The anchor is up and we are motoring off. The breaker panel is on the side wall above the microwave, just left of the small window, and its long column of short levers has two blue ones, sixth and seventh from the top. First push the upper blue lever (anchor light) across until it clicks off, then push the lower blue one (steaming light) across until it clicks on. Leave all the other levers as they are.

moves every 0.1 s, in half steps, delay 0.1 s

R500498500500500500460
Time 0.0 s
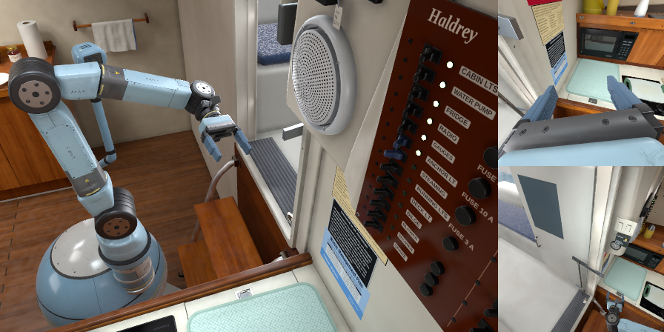C539 R491667465549534420420480443094e367612467

R500490490503496500460
R499480473506488501460
R496462447509478498500
R500448426513470497460
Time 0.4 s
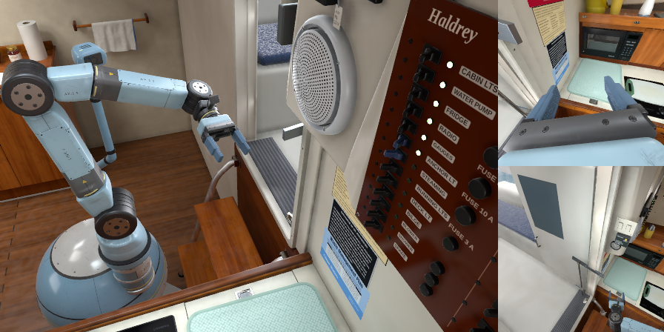C539 R491664461553536424424481438080e363613466

R500438413518468493460
R503436411518468491460
R503436408518470488460e428536439
R506436408517474483460e443536435
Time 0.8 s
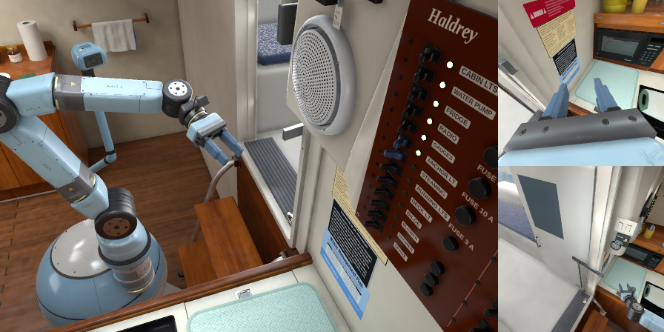C539 R492651441572541444441495420039e340621453

R507434407519476479461
R510434407518480478500
R512434403516482475500
R515434406513484472500
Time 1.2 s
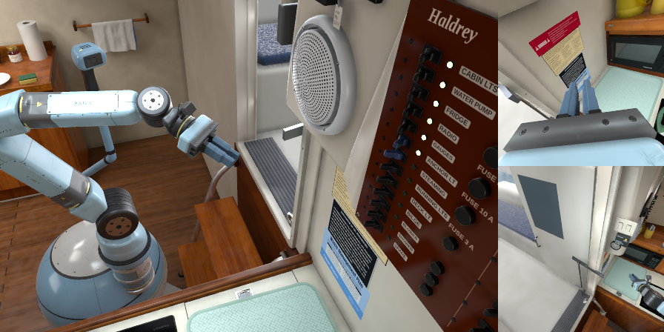C539 R494639424584537460453512413008e334626443

R515434403513486469500
R517434407511488468500e501524438
R519434405509490467500e507518445
R521432404507492467500
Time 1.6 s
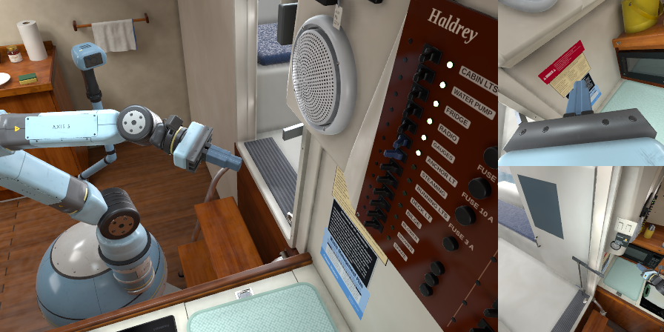C539 R497626404594520471466529410000e333632430

R523432404504492463500
R525434403501494463500
R529436405498494463500
R529434405496494463500e573448546
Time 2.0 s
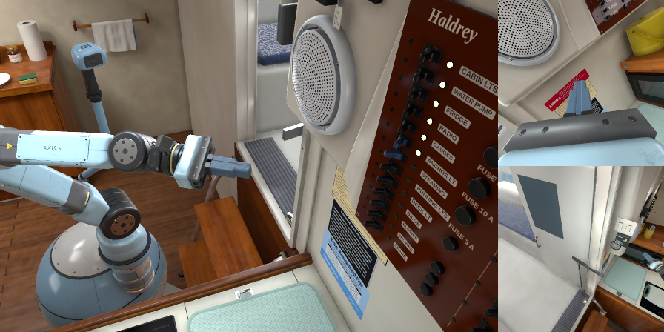C539 R503613383597497477480538410000e338632424

R529434405490494462500e584456528
R529434405487494462500e591468501
R530440412486494463500e587484474
R528446423484494467500
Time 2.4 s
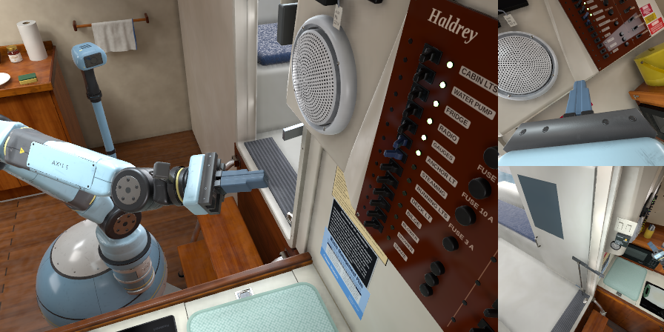C539 R510599361593467484496534406000e358624424

R526450428482496471500
R528452429480494472500
R531452429479492473500
R534454427474490474500
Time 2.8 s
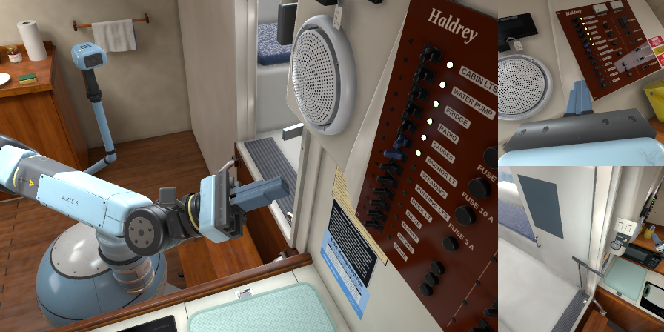C539 R515590348586450493505523403000e367629411

R536456433473490476500
R531466442477492480500
R520474461482494487500
R509484480488496492500
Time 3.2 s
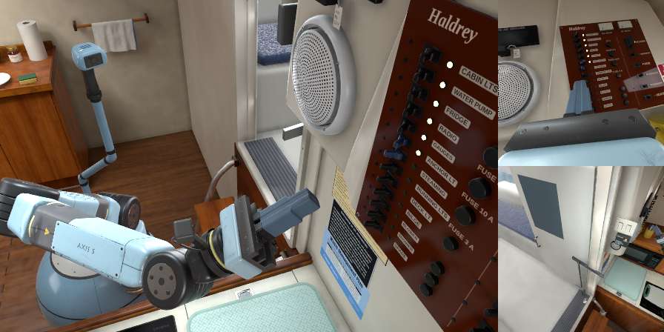C539 R522583335578437508514504401000e383643390

R502492493
hold
hold
hold
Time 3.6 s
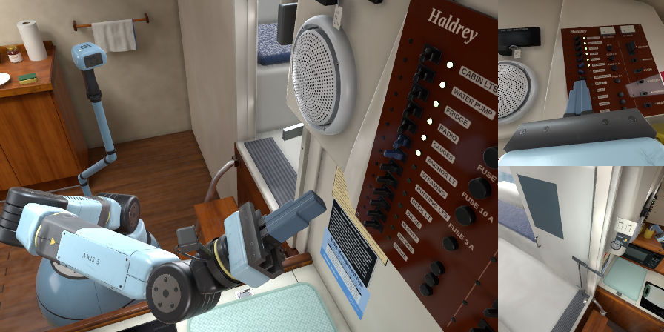C539 R523582333576436512515500401000e388646386

hold
hold
R497494503
hold
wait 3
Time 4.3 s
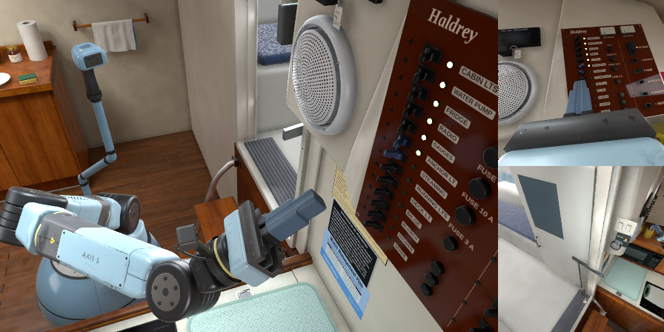C539 R523581334576436511515500401000e388646386

R509484495
R521468491
R538450487
R546438481
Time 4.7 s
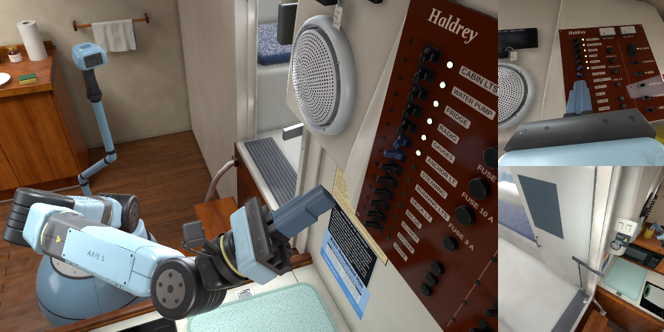C539 R526577332576436512515500401000e392646386

R554432477
R552432479
R546442494
R539456507502500499500
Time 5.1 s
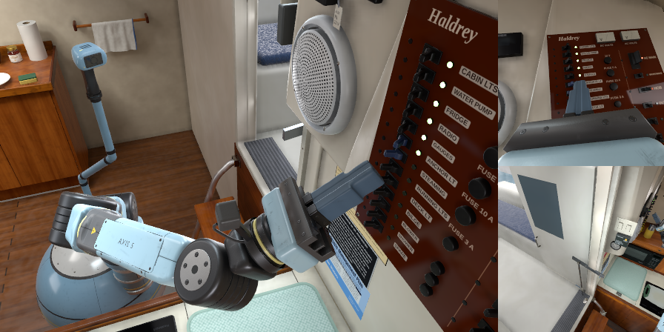C539 R537564328576436512515500401000e414649387

R524470511
R514482512
R500488513500500500500
R494492518
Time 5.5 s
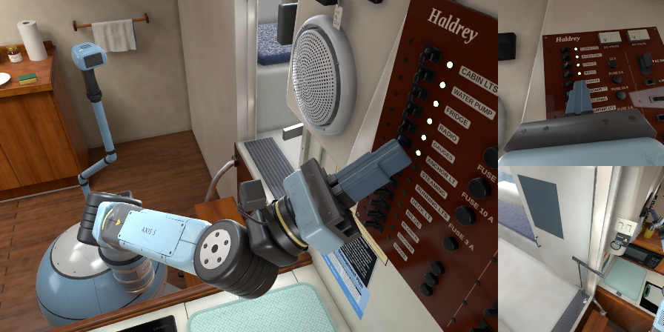C539 R542559330576436512515500401000e427651389

R489496519
R491498520
R490498523
R495498519
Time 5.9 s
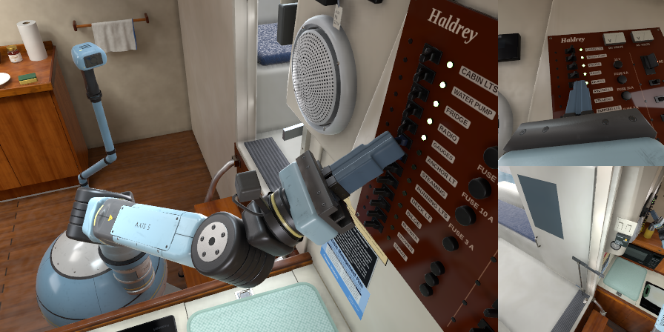C539 R541559333576436511515500401000e422649390

hold
hold
hold
R490504503498494501500
R482512499498488501500
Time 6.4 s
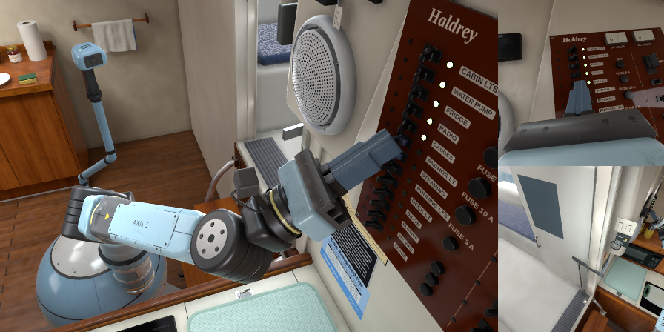C539 R540559334576436511515501401000e419648390

R469522509497484500500
R467526519499482498500
R475522530500480500500
R492516535500480500500
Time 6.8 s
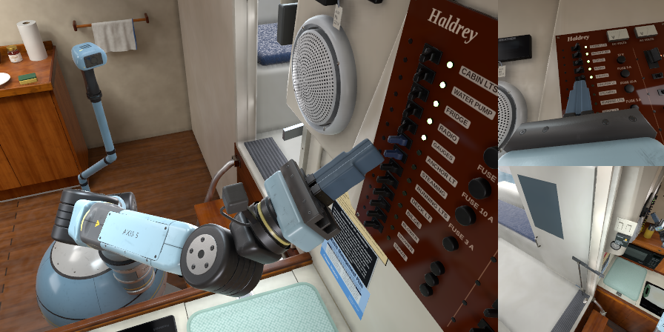C539 R535564336574435519525500403000e412648387

R507504531
R518494522
R517488512498498501500
R514488502
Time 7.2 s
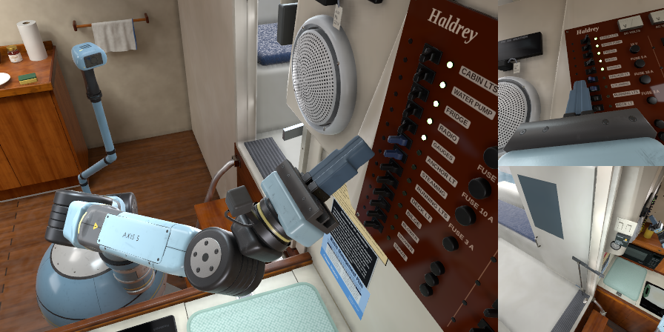C539 R537565341572435524532500405000e412648387

R508492491
R507494487
R505498481
R505498481
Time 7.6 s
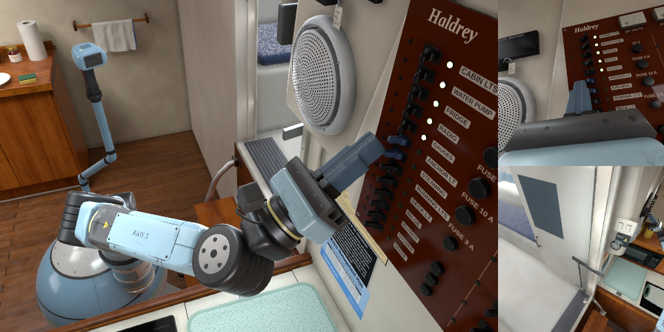C539 R539564340573436525533500405000e418650388

R507498479
R508498481
R507498492
hold
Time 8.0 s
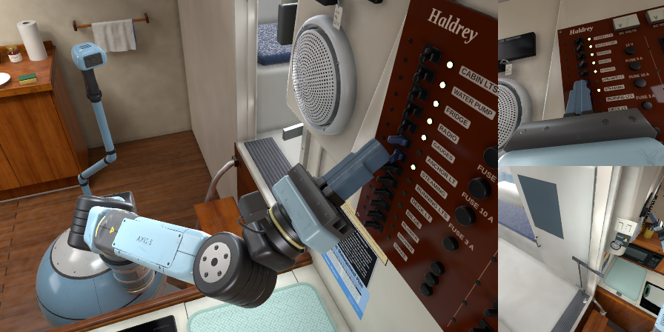C539 R540564337572436526533500406000e423652387

hold
R486508496
R466522496502502499540
R445536493500502500540
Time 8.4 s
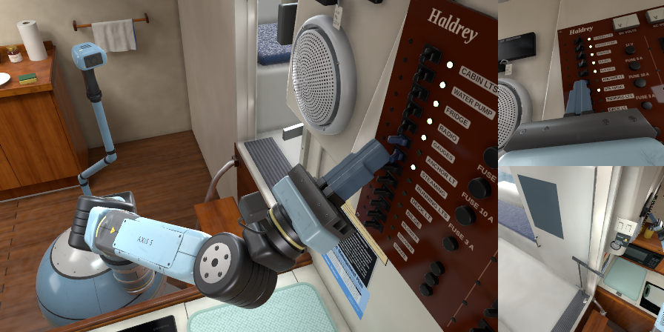C539 R539565337572436526533500406000e421652387

R433542497500500500540
R423550493500500500540e395482497
R418556491500500500540e395486500
R420554493498500501540
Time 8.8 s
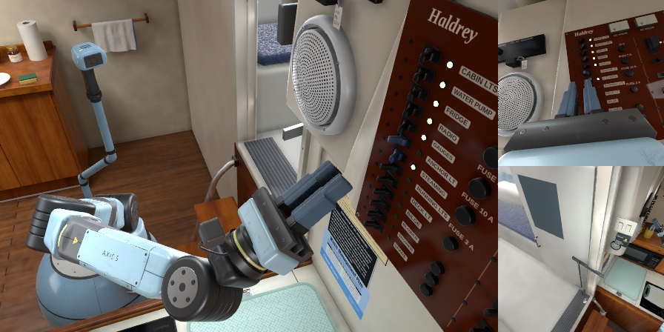C539 R526574335572435525533500405020e400648384

R426552490498500501540
R439538495500498500540
R458524495500498500540
R480512498498500501538
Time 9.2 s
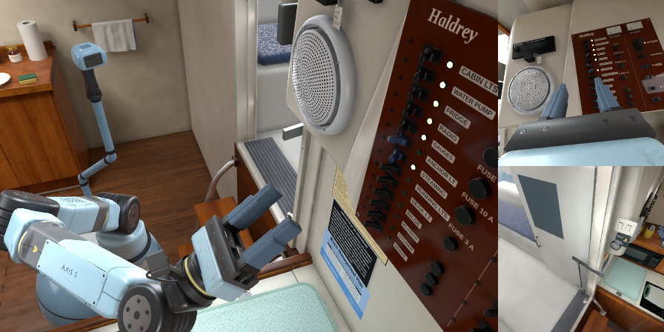C539 R511585333572436524532500405056e383647385

hold
R500498503500500500500
hold
hold
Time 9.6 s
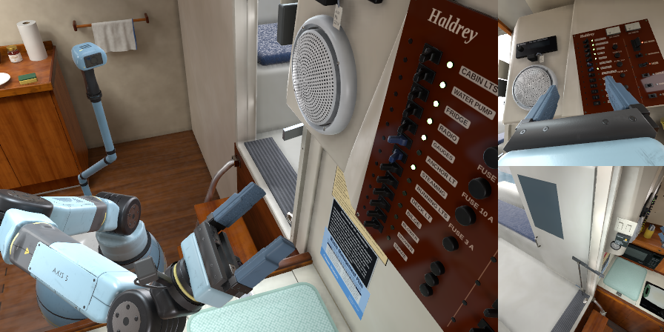C539 R509587333573436525532500405092e380647385

R498496501
hold
hold
hold
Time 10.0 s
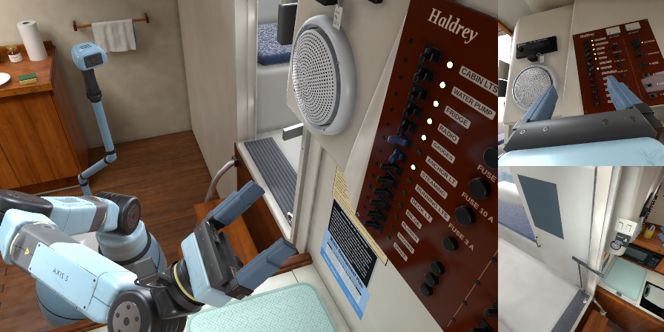C539 R509587333573436525532500405094e380647385

hold
hold
hold
hold
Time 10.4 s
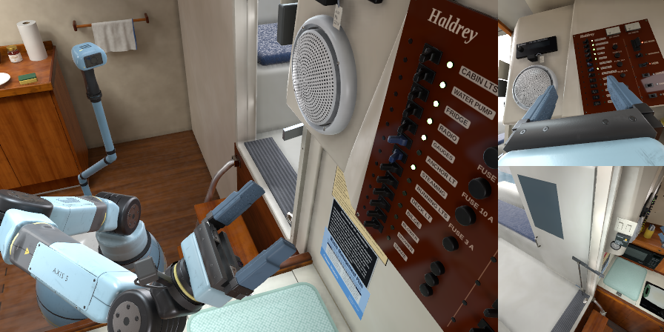C539 R509587333573436525532500405094e380647385

done
